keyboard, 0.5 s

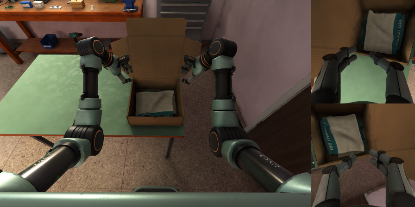R 141 489 519, -40 85 34, 16 -30 94, 30, tips 0 -24 145, 12 22 147, -12 23 147. L -135 490 523, 40 85 33, 14 30 -94, 29, tips 0 24 145, 12 -23 147, -12 -23 147. Base. Head 0 54. Camera 732, 0 81 58, 100 0 0

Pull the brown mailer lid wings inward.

R> d44 r76 w31 i4 e1 j5 z6 thumb 0 -2 0 index 0 3 0 middle 0 1 0 L> a44 r76 w28 i3 q2 l5 z6 thumb 0 2 0 index 0 -1 0 middle 0 -2 0
